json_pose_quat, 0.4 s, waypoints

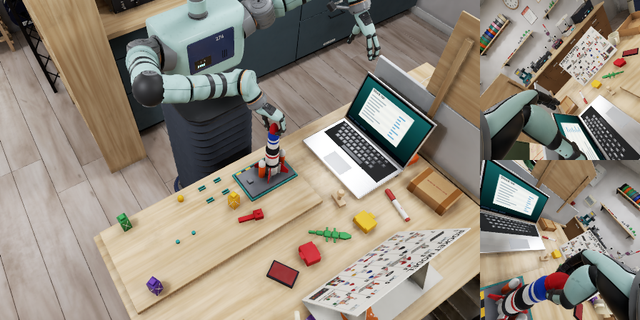R 432 12 264, 4 2 -100, 88 48 4, 21, tips 13 21 104, 17 56 105, 3 53 105. L 436 340 440, 0 0 -100, -100 0 0, 81, tips 13 10 103, 18 -89 104, 3 -90 105. Base. Camera 1097 -550 1254, -51 32 -80, 56 83 -2
{"right": {"position": [0.432, 0.012, 0.264], "rotation": [0.013, 0.509, 0.861, 0.017], "gripper": 0.021, "thumb": [0.013, 0.021, 0.104], "index": [0.017, 0.056, 0.105], "middle": [0.003, 0.053, 0.105]}, "left": {"position": [0.436, 0.340, 0.440], "rotation": [0.001, 0.707, -0.707, -0.001], "gripper": 0.081, "thumb": [0.013, 0.010, 0.103], "index": [0.018, -0.089, 0.104], "middle": [0.003, -0.090, 0.105]}, "base": [0.000, 0.000, 0.000]}

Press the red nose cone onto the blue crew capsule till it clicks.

{"right": {"position": [0.432, 0.012, 0.260], "rotation": [0.011, 0.508, 0.861, 0.016], "gripper": 0.006, "thumb": [0.017, 0.052, 0.091], "index": [0.017, 0.034, 0.096], "middle": [0.004, 0.042, 0.100]}, "left": {"position": [0.438, 0.340, 0.440], "rotation": [0.000, 0.707, -0.707, 0.000]}, "base": [0.000, 0.001, -0.001]}
